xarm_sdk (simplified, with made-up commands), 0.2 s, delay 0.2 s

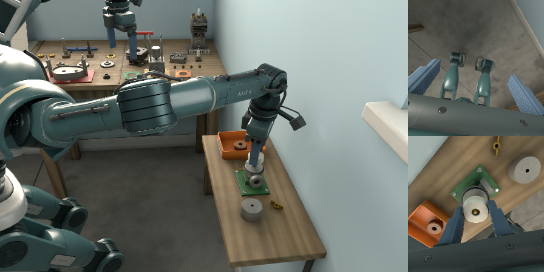R 447 -519 99, 0 0 -100, -91 -41 0, 39. L 416 22 220, 0 0 -100, 0 -100 0, 110. Base. Camera -111 -878 622, 58 57 -59, 72 -69 4
right.set_servo_cartesian([446.8, -518.8, 99.3, 179.9, 0.3, -65.6])
right.set_gripper_position(298)
left.set_servo_cartesian([416.1, 22.3, 219.8, 180.0, 0.0, 0.0])
left.set_gripper_position(850)
base.move(0.0, 0.0, 0.0)

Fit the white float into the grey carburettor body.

right.set_servo_cartesian([446.4, -519.3, 78.0, 180.0, 0.4, -65.6])
right.set_gripper_position(276)
base.move(-0.1, 0.0, 0.0)
